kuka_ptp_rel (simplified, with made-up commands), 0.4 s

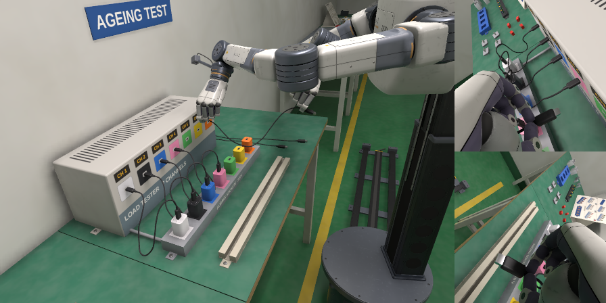R joints 62 14 -76 129 40 -84 14, 368 99 232, 36 -6 -93, 15 99 -1, 0, tips 17 38 107, 19 51 109, 7 45 63, -10 43 56, -22 42 51. L joints 84 17 -89 72 51 -105 126, 667 144 213, 11 -4 -99, -30 -96 1, 0, tips 17 -37 107, 19 -51 108, 7 -45 63, -10 -43 56, -22 -42 51. Torso joints 757. Base. Camera 453 1036 608, 15 -86 -49, -99 -13 -7

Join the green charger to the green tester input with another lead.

R: PTP_REL {A1 0.06, A2 -0.31, A3 -0.07, A4 -0.44, A5 0.03, A6 0.03, A7 -0.08}
L: PTP_REL {A1 -0.07, A2 0.18, A3 0.01, A4 -0.11, A5 0.00, A6 0.26, A7 -0.19}
SET_base({forward 3.0, left 9.9, turn_left 0.51})
